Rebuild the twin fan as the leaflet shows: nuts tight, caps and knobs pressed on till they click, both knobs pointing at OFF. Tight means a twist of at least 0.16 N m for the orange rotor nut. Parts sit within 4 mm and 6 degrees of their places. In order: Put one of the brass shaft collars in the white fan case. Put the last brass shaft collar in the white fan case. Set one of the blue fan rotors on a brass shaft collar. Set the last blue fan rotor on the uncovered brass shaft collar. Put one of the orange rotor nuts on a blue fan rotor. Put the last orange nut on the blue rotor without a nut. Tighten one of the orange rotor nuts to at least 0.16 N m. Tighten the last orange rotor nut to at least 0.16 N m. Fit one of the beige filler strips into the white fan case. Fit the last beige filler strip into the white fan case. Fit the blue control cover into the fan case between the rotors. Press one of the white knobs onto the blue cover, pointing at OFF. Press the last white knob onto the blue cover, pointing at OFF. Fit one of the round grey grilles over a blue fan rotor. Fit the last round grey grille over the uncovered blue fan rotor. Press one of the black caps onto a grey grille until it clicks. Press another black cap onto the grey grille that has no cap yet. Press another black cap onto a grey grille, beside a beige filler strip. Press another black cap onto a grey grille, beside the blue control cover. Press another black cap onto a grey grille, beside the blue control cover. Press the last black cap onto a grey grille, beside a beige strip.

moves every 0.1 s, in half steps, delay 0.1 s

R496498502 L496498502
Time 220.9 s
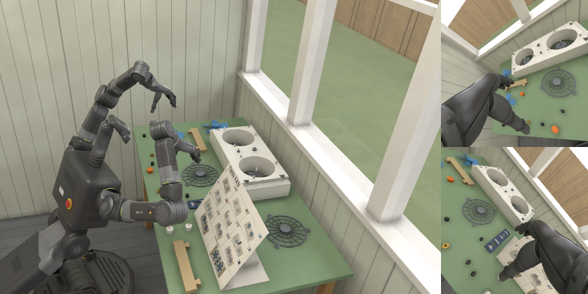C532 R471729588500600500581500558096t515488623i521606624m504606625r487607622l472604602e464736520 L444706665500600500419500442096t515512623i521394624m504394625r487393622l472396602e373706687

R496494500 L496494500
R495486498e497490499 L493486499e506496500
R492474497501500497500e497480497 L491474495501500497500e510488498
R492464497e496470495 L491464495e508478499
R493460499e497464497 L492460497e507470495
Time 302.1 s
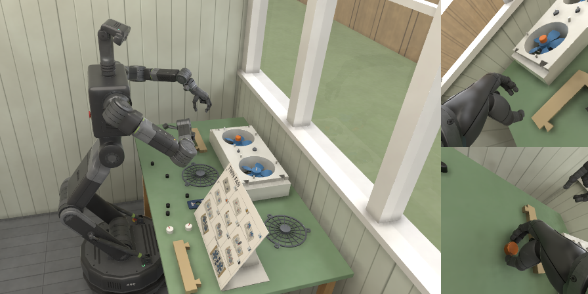C532 R467790714500600500513500599034t515522625i523572625m507572626r490540566l479539560e470734612 L488754759500600500400500499044t515483624i524424625m506424625r490460566l478461559e393718791

Rt500505500i500495500m500494500
Rt500505500i500495500m500494500
Rt500501500i500495500m500499500
R499498498t500506499i500498500m500497499
Rt501515496i499495498m499493497r500501498l500500498
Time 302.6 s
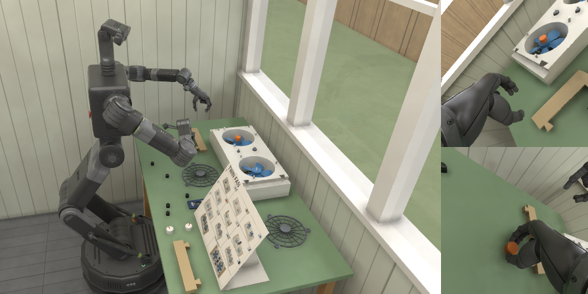C532 R467790714500600500513500599026t515525625i524566626m507566626r490540566l479539560e470734612 L488754759500600500400500499044t515483624i524424625m506424625r490460566l478461559e393718791

Rt502522493i499492497m499490496r500500497
Rr500500497l501500497
R499494498i499490497m500489496r500500497
R499488498r500500497l501501498
R506474493t501519494r500500497l500500498
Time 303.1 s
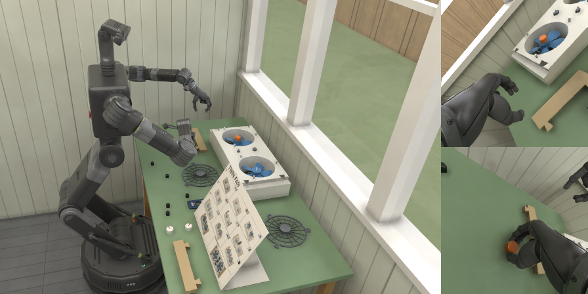C532 R467790714500600500512500599023t516528624i524567625m506566625r490540562l479539556e470734612 L488754759500600500400500499044t515483624i524424625m506424625r490460566l478461559e393718791

R517460484500502500500
R535446470500506500500r500500497l500500498
R555436455500512500500
R571432442501516502500r500501498l500501498
R585434434501518502500e522450439
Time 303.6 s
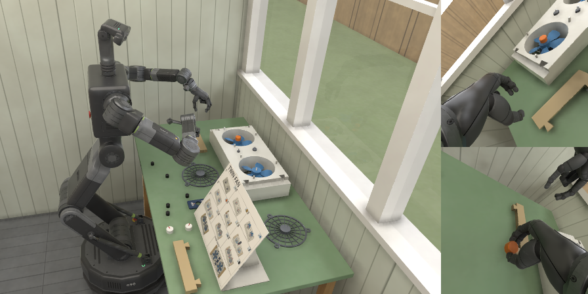C532 R475779708500600500518500598023t515528624i524567625m506565625r491540558l479540553e473729607 L488754759500600500400500499044t515483624i524424625m506424625r490460566l478461559e393718791

R593438426500518500500
R596440425500520500500r499501499l500501499
R596442425500520500500
R598444424500520500500
R600452423500520500500r500501499
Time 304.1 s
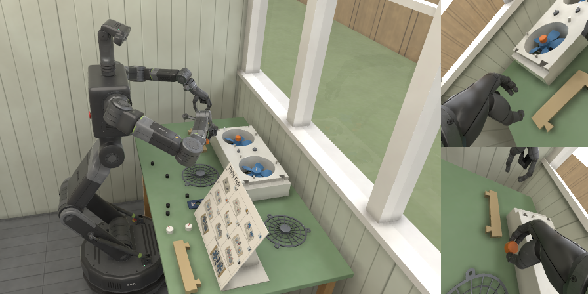C532 R499764690500600500534500594023t515528624i524567625m506565625r490541557l478542552e477718591 L488754759500600500400500499044t515483624i524424625m506424625r490460566l478461559e393718791

R601464421500520500500
R603476420498522501500
R604486417499522498500
R608494416499522498500e498480479
R606498417499522498500t501521494i498489497r500501499l500500499
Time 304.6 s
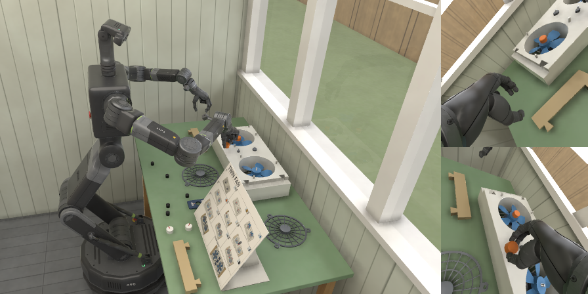C532 R525757671500600500550500586023t515528624i524567625m506565625r490542556l478542551e476711581 L488754759500600500400500499044t515483624i524424625m506424625r490460566l478461559e393718791

R607498418500522500500t501523493i498488497m500488496
R605500419500522500500
R600500423499520498500t502523492m499488495
R588504431499518498500
R568508445499514498500
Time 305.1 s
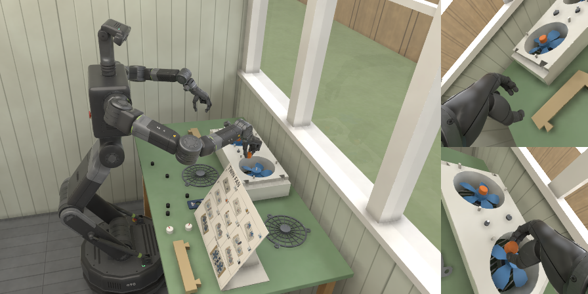C532 R551758651500600500565500576023t515528624i523566625m506565626r490543555l478542551e477708581 L488754758500600500400500499044t515483624i524424625m506424625r490460566l478461559e393718791

R547512463499510498500
R526510478499506498500
hold
hold
R497498499
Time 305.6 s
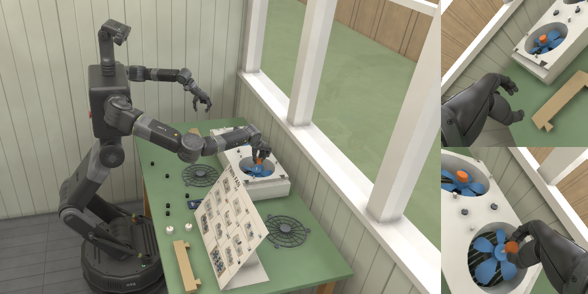C532 R560760644500600500570500572022t515528624i523566625m506565625r490543555l478542551e478709585 L488754758500600500400500499044t515483624i524424625m506424625r490460566l478461559e393718791

hold
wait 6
R498496501
hold
hold
hold
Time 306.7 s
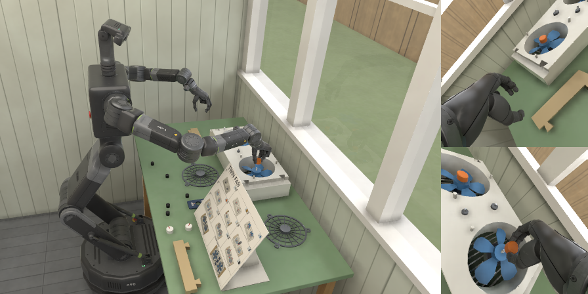C532 R560760644500600500570500572022t515528624i523566625m506565625r490543555l478542551e478709585 L488754758500600500400500499044t515483624i524424625m506424625r490460566l478461559e393718791

R497508497
R497518497
R497526497
R497526499502502499500
R497524499
R497522499
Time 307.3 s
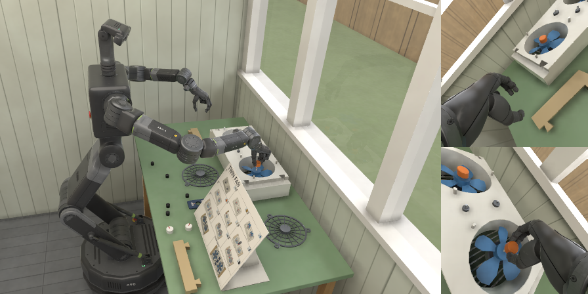C532 R560765644500600500570500571022t515528624i523566625m506565625r490543555l478542551e478711586 L488754758500600500400500499044t515483624i524424625m506424625r490460566l478461559e393718791

R497516499
R497516499
hold
hold
hold
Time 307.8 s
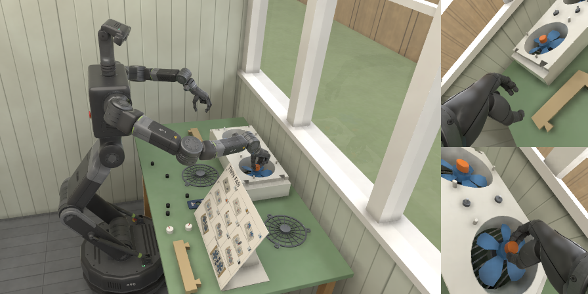C532 R560770644500600500570500571022t515528624i523566625m506565625r490543555l478542551e477713587 L488754758500600500400500499044t515483624i524424625m506424625r490460566l478461559e393718791

R497498499500498500500t501517495i499491497m500492497
Rt500506499i500497499m500497499
Rt500499500i500501500m500501500
Rt500499500i500501500m500501500
Rt500499500i500502500m500502500
Rt500498500i500502500m500502500
Rt500494500i500505500m500506500r500499501l500499501
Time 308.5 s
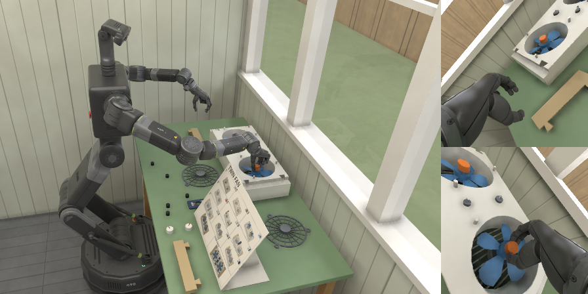C532 R560770644500600500570500572028t515526625i524569625m506568626r490543555l478542551e477713587 L488754758500600500400500499044t515483624i524424625m506424625r490460566l478461559e393718791

Rt500491500i500508500m500509500r500499502l501497503
Rt500493500i500506500r500499505l500499504
Rr500499504l501499503
Rt500499500r500499506l501500505
R500492500m501500500r500499505
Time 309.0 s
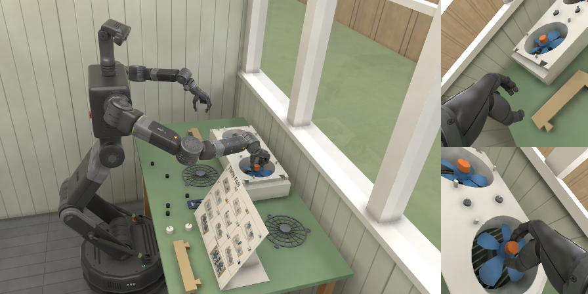C532 R559770644500600500570500572045t515517625i524576625m506577626r490541560l478539555e477713587 L488754758500600500400500499044t515483624i524424625m506424625r490460566l478461559e393718791

R500480500r500499505l500500503
R492466501r500500502l500500502e504480488
R480454504500496500500r500500501
R462448512500490500500
R439448519500482500500
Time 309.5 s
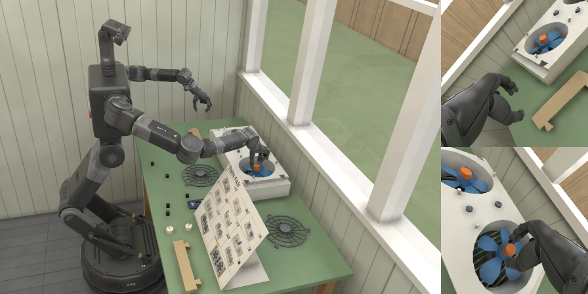C532 R558764645500600500569500572045t515517625i524577625m507577626r490540566l479539559e477710584 L488754758500600500400500499044t515483624i524424625m506424625r490460566l478461559e393718791

R416458527500474500500
R395472535500468500500
R383486541501464502500
R377490543501464502500e481502465
R383492541501464502500e487498473
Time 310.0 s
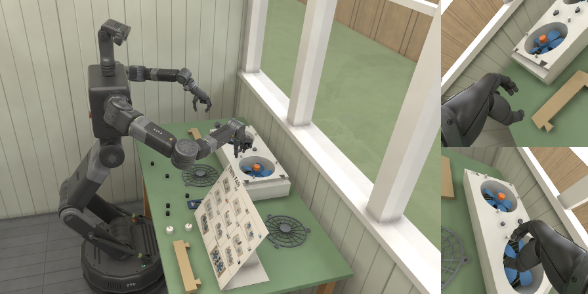C532 R534756653501600500549500587045t515517625i524577625m507577626r490540566l479539559e473709574 L488754758500600500400500499044t515483624i524424625m506424625r490460566l478461559e393718791

R390494537501466502500
R409494532501472502500
R430494525501480502500
R456496514499486503500
hold
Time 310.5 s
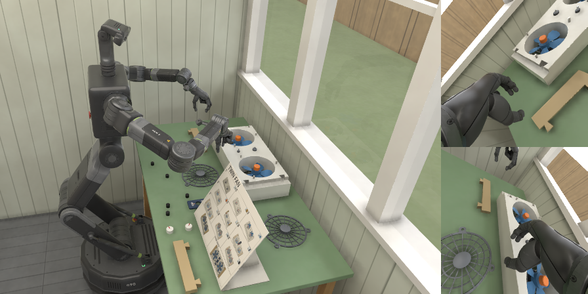C532 R512754661500600500527499596045t515517625i524577625m507577626r490540566l479539559e470709569 L488754758500600500400500499044t515483624i524424625m506424625r490460566l478461559e393718791

R494498500500498500500
hold
hold
hold
B504495500
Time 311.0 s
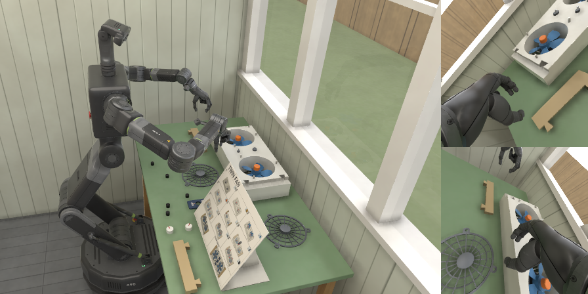C532 R510754661500600500526500597045t515517625i524577625m507577626r490540566l479539559e470709569 L488754758500600500400500499044t515483624i524424625m506424625r490460566l478461559e393718791

B510486500
B517474501
B523465501
B528456500
B532451500
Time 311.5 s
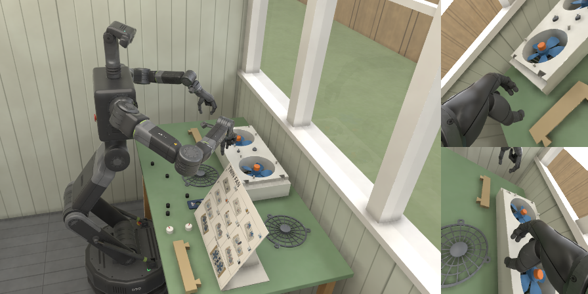C532 R521754652500600500525500597045t515517625i524577625m507577626r490540566l479539559e479709561 L498754750500600500400500499044t515483624i524424625m506424625r490460566l478461559e402718784

B535446501
B537444501
B537444501
B536447501
B533451501
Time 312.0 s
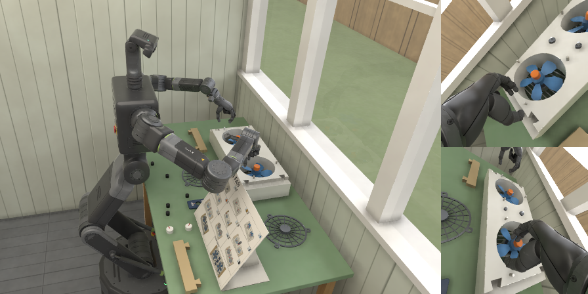C532 R547754630500600500525500597045t515517625i524577625m507577626r490540566l479539559e504709540 L524754727500600500400500499044t515483624i524424625m506424625r490460566l478461559e426718762

B528457500
B522465500
B516474500
B510485501
hold
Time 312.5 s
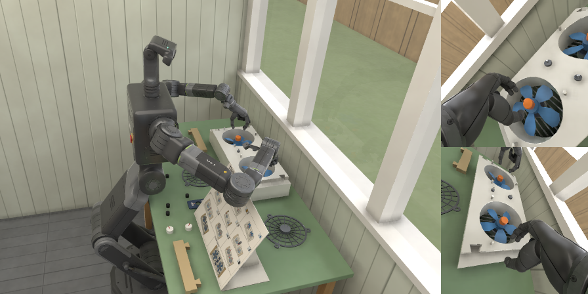C532 R564755615500600500525500597045t515517625i524577625m507577626r490540566l479539559e523709523 L541754712500600500400500499044t515483624i524424625m506424625r490460566l478461559e444718746

hold
hold
hold
hold
hold
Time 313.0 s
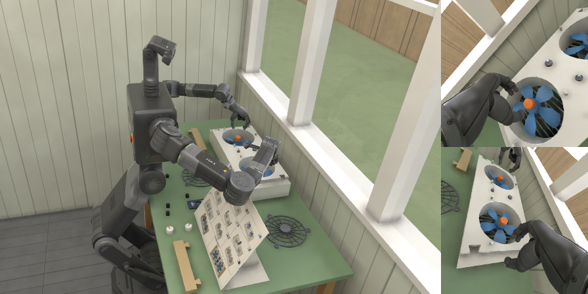C532 R564754616500600500525500597045t515517625i524577625m507577626r490540566l479539559e524709523 L541754713500600500400500499044t515483624i524424625m506424625r490460566l478461559e446718745

hold
hold
hold
hold
Re505476496
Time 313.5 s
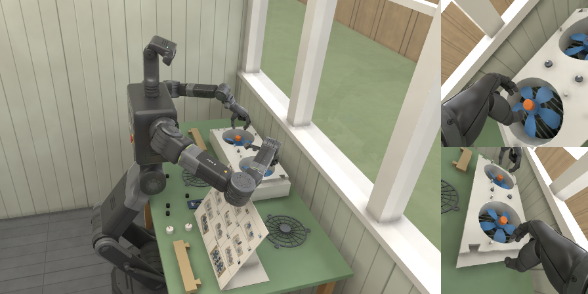C532 R564754615500600500525500597045t515517625i524577625m507577626r490540566l479539559e524709523 L541754712500600500400500499044t515483624i524424625m506424625r490460566l478461559e446718745

Re512452497
Re511446495 L499498498
Re510450498
Re509452501
Re510448504
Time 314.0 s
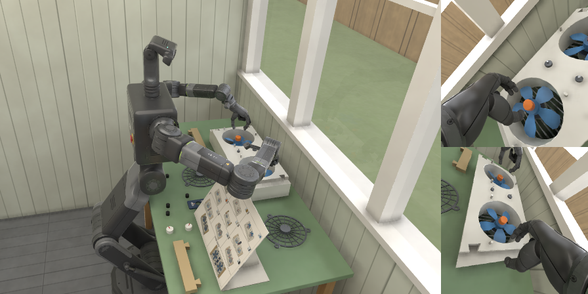C532 R564754615500600500525500597045t515517625i524577625m507577626r490540566l479539559e526700522 L541754712500600500400500499044t515483624i524424625m506424625r490460566l478461559e446718744

Re509448507
Re508452508
hold
hold
hold
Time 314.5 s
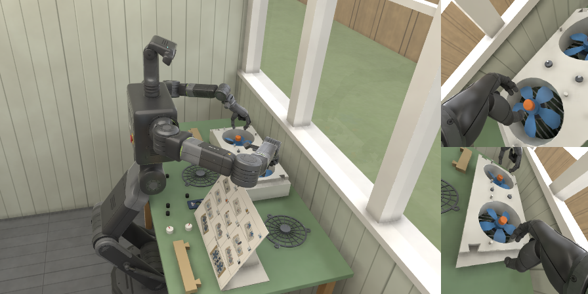C532 R564754615500600500525500597045t515517625i524577625m507577626r490540566l479539559e528688523 L541754712500600500400500499044t515483624i524424625m506424625r490460566l478461559e446718744

hold
R498490501t500502500i500498500m500498500 L497490499t500498500i500501500m500501500
R498482505500498500500t500504499m500498499 L497484499500498500500t500496500
R495478519500492500500t500509499i500496500m499496499r500500498l500500498e508490514 L497486499500490500500t500491499i500504500m500504500r500500498l501499499
R492482538500486500500t500501500i500499500m500499500r499500500l501500500e518492532 L499496498500482500500t500498500i500501500m500501500r500499500l501500500
R490494563500478500500r500500501l500500501e527500554 L497516499500476500500t500502500r500500501
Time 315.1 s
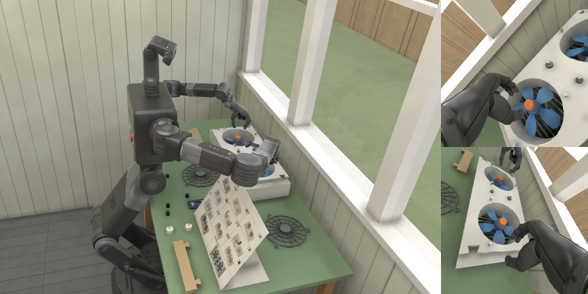C532 R564752617500600500523500597038t515521624i524574625m506574625r490540565l479539559e529688524 L541753712500600500400500496038t515478624i524425625m506426625r490460566l479461559e446717745

R486506582500472500500e533512573 L497534497500474500500r500500501l500500501
R485526593500468500500t500498500e532528586 L495552498500476500500
R484546591500468500500e527540591 L497562497500480500500t500501500
R486556575501474497500e518544579 L497560497502486499500
R488560555501482497500e511542563 L497550497
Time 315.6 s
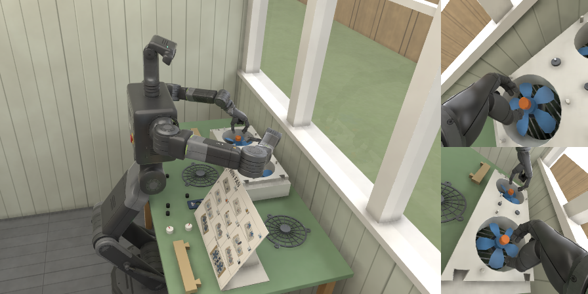C532 R561756637499600500500500600040t515519624i524574625m507574625r490540566l478539560e536692542 L541762712500600500403500476039t515480624i524425625m506426625r490460566l479461560e446722742

R493554529502490499500e504538540 L499528498
R496546510500494500500e501530523 L498514496500500500500
R498530501
R499516498
R499506498
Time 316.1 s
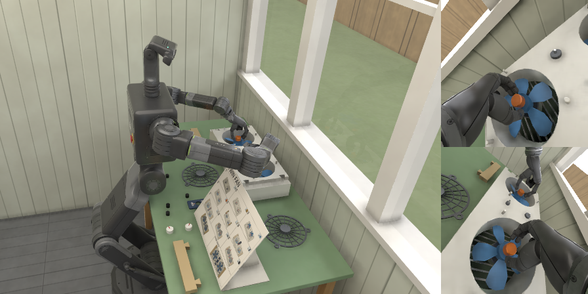C532 R560769645500600500490500600040t515519624i524574625m507574625r490540566l478539560e537700551 L541770712500600500404500473039t515480624i524425625m506426625r490460566l479461560e446726741

R499500498
hold
hold
hold
hold
R498498496
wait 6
R498498496t500505500i500495500m500495500 L499498498t500495500i500505500m500505500
Li500510500m500510500
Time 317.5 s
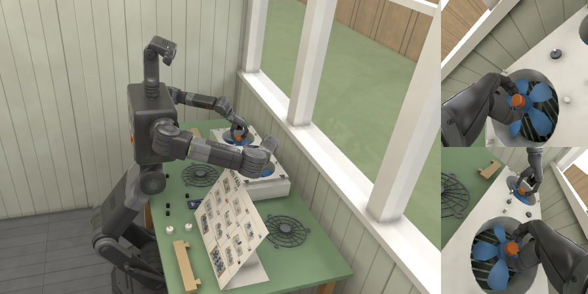C532 R560770644500600500490500600040t515519624i524574625m507574625r490540566l478539560e537701551 L541770712500600500404500473039t515480624i524425625m506426625r490460566l479461560e446726741

Rt500505500i500495500m500495500 Li500505500m500505500
Rt500504500i500495500m500495500 L499498498t500496500i500505500m500505500
Rt500504500i500495500m500495500 Li500501500
Rt500501500 Lt500501500m501500500
R499500498t501511497i499495498m499495497r500500498l501500499 L499502498t501489497i499506498m500504498r500500498l500500499
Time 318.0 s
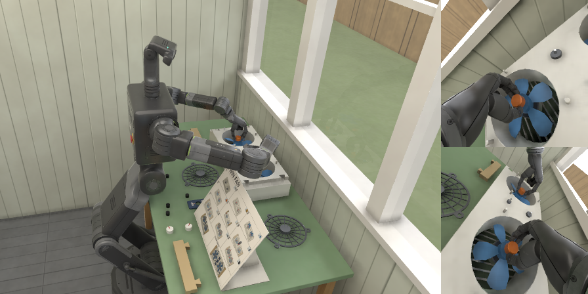C532 R560770644500600500490500600027t515525624i524567626m507567626r490540566l478539560e537701551 L541770712500600500404500473026t515475624i524433626m506434625r490460566l479461560e446726741

R498502496502504499500t502522493i499490497m499491496r500500497l501500497 L498504496500504500500t502478493i498511497m499509496r500500497l500500497
R498502496500522500500t502525492i498489497m499490496e502478495 L498502496500522500500t502474491i498513496m499512495r500500497l501500497
R499502498500542500500t502522493r500500497l501500497 L499500498500540500500m500510496r500500497
R499500498500556500500i498488496m500490496r500500497 L499500498500552500500t503476492i499513496m500510496r500500497l501499498
R499500498500560500500i499489497m500491497r500500497l500500498e503468497 L499500498500556500500r500500497l500500498
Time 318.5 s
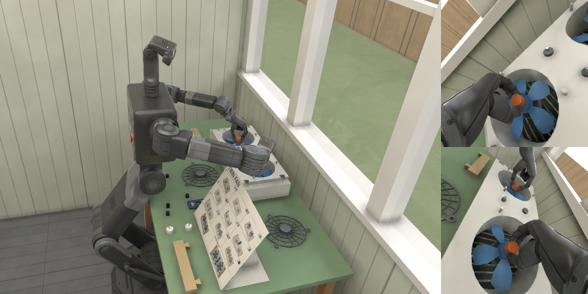C532 R560770644500600500509500600023t514528624i523566625m506565625r490540562l479539556e537697551 L541770712500600500400500491022t515472623i523434625m506436624r490460562l479461556e445724742

R497500499500562500500t503520494r500500497l500500498e499504492 L499500498498560501500t503478493r500500497l500500498e499462518
R497500499500566500500t503518494i499490497m500492497l500500498e494538490 L499500498498564501500t503480494i498512497m500509497r500500497l500500498e506452519
R499500498502568499500t504517495i498491497m500493497r500501497l500501498 L497500497500564500500t502482495i498511498m500508498l500499498e512458514
R499500498502574499500t504516496i498492498m500493498l500501498 L497500497500570500500i499510497m500507498r500499498l500499498
R499498498500584500500 L497500497500578500500t502484496i499510497m500506498
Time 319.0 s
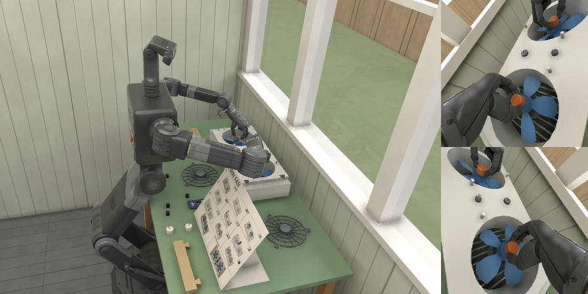C532 R560770644500600500555500584023t514527624i524565625m506565625r491540559l479540553e537698549 L541770712500600500407500537022t515473624i524434625m506436625r490460559l479460553e445715746

R499498498500594500500i499491498r499501499l500501499 L497502499500588500500t502486497i499508498r500499499l500499499
R500500500500602500500r499501499l500501499e500532567 L497500499500598500500t502487497m500505498r499499499l500499499
R500498500499610498500t502515496i499492498m500494498 L497500499501606502500
R500498500499614498500m500495498r500501499l500501499 L497500497501610502500t501489497r500499499
R497498499500602500500t503514496i499494498e489528593 L496500500501610502500r500499499
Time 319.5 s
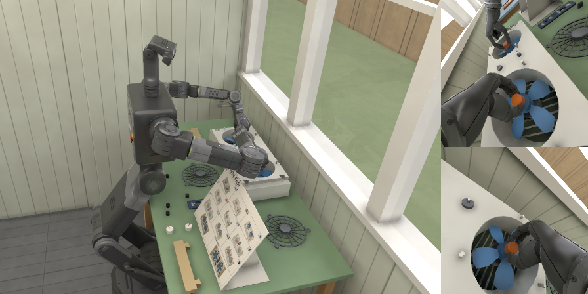C532 R560770644500600500600500509023t514527624i524565625m506564625r490542557l478541551e536707561 L541770712500600500467500594023t515472624i524433626m506436625r490458557l478458551e458716741

R497498499498566501500m500496498r500501499 L496500500501610502500
L496500500501610502500t501488497r500499499
Rt505515496i499493498m500494498 L496500500503610501500i499509497
Rt505518495i499492498m500493498 L496500500503598501500t502487497
Rt505519495i498491498 L496498502503560501500m500507498
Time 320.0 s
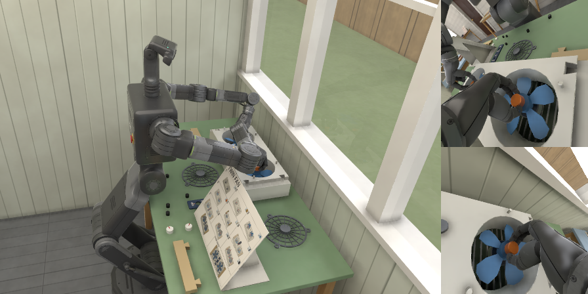C532 R560770644500600500596500471023t514527624i524565625m506565625r490543556l478542551e535711573 L541770711500600499557500582023t514473624i524434625m506435625r490457556l478458551e482713726

Rt504519495 Lt503485496i498509498
Rt504518495
Rt503517496m500494498
Rt503514496i499492498m500495498 Lt503487497i499508498m500506498
Rt501507499i500497499m500498499 Lt501494499i500504499m500503499
Rt500500499i500501500m500501500 Lt500501500i500499500m500499500
Rt500499500 Lt500501500
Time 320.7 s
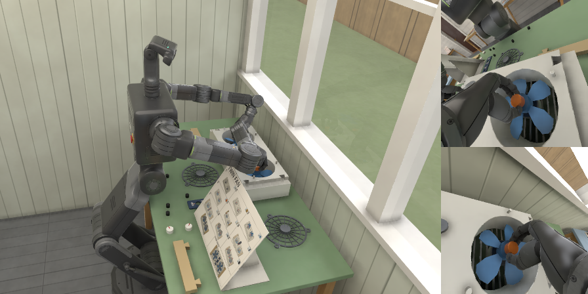C532 R560770644500600500596500471024t515526624i523566626m506565625r490543556l478542551e535711573 L541770711500600500571500571023t514473624i523434625m506435625r490457556l478458551e487712721

Rt500499500i500502500m500502500 L496500502500498500500t500502500i500498500m500498500
R499498498500470500500t500498500i500502500m500502500 L498500501500468500500i500498500m500498500e482500518
R499498498500430500500t501497500i500504500m500504500 L498500501502426499500t501504500i500496500m500497500
R498498496500400500500t501496500i500505500m500506500r500500503l500498504 L498496501501396497500t501504500i500496500m500494500r500502504l500501504
R497498497500392500500m500505500r500499503l500499503e506470411 L498496496499388498500m500495500l500501503
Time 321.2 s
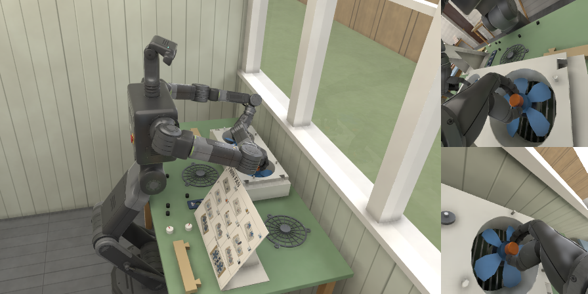C532 R560770644500600499600500492031t515523624i523569626m506568625r490543556l478542551e536709568 L541771712499600500553500585030t514476624i523430626m506431626r490457556l478458551e483712725

R497496497502390499500t500499500m500502500r500498507l501498505 L498494496499384498500r500502507l501502506
R497496497503390501500r500499503l500500503 L500494496499386498500t501501500m500499500e397510560
R497498497501400502500r500500502l500500503e502454454 L499494498499396498500m500501500r500500504l500500503
R498498496500414500500r500500502l500500502e505444476 L500494496497412497500r500500502l500500502
R501496497503426501500 L500494496497422497500r500500502
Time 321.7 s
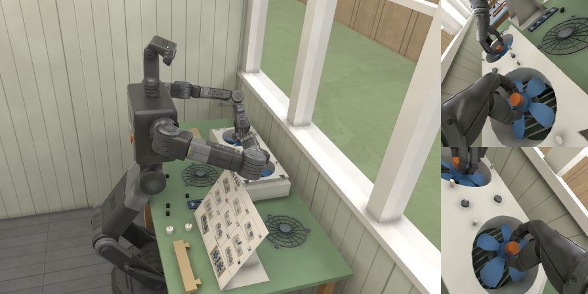C532 R559770644500600499567501574037t515521624i523573626m506573625r490541562l478540556e537701550 L541771712499600501464498593037t515479624i523427626m506426626r490460564l479461558e459716741

R501496497503432501500r500500502l501500501 L498496496499428498500r500500502
R501496497503436501500r500500502l501500501 L498496496499432498500
R499496498500440500500 L498496496499436498500
R499498498500438500500l500499501e493554505 L498496496499436498500
R499498498500428500500r500499501e488586514 L498496496500428500500e476528495
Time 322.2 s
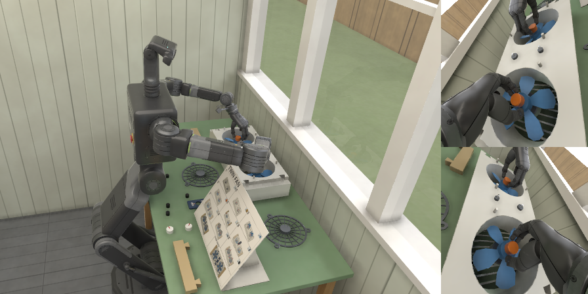C532 R560770644500600500516500599037t515521624i523573626m506573625r490541565l479540559e538694550 L541770712500600500417500555037t515479624i523427626m506427625r490460566l479461559e447714746

R498500496501418502500e486594534 L498498496500418500500e480562478
R498498496500408500500 L498498496500406500500e493586462
R499498498500398500500 L500496500500396500500
R500498500500392500500 L500498500500388500500
R498498501500390500500 L500496500502386499500
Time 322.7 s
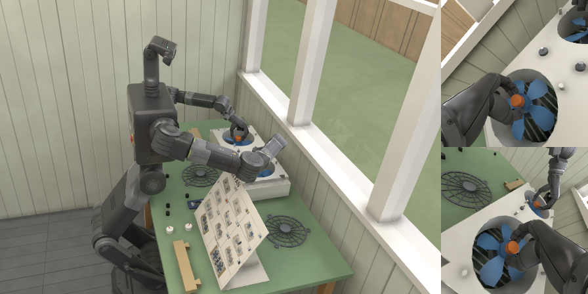C532 R560770644500600500447500585037t515521624i523573626m506573625r490540566l478539559e536710561 L541770712500600499401500486037t515479624i523427626m506427625r490460566l479461559e444727740

R497496499500412500500 L498496496503408501500
R498494496499452498500 L498496496503450501500
hold
hold
hold
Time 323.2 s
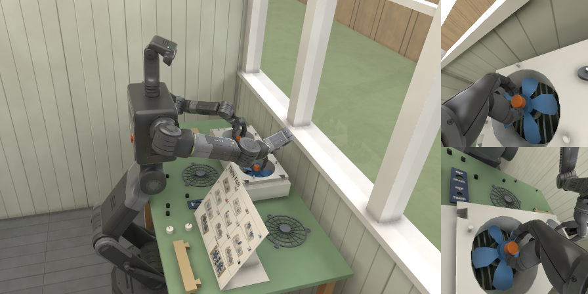C532 R560770644499600501409499542037t515521624i523573626m506573625r490540566l478539559e534709581 L541770712501600500426500432037t515479624i523427626m506427625r490460566l479461559e453736732

hold
hold
R500500500
L499500498
hold
